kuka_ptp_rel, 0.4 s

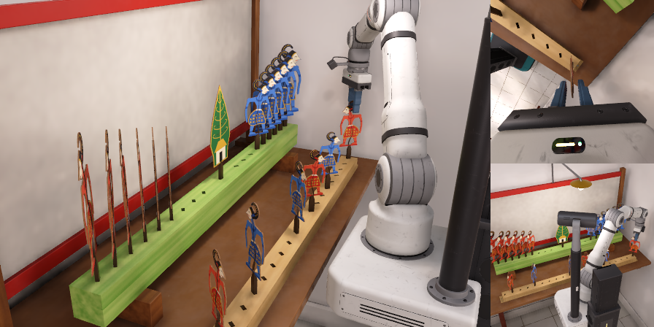R joints 63 27 87 1 67 -106, 321 -505 1017, 1 1 -100, 68 -73 0, 22. Torso joints 447. Base. Camera -90 1073 1468, 42 -82 -38, -89 -46 0

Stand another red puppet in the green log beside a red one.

PTP_REL {A1 -0.07, A2 0.03, A3 0.36, A4 0.00, A5 -0.39, A6 0.06}
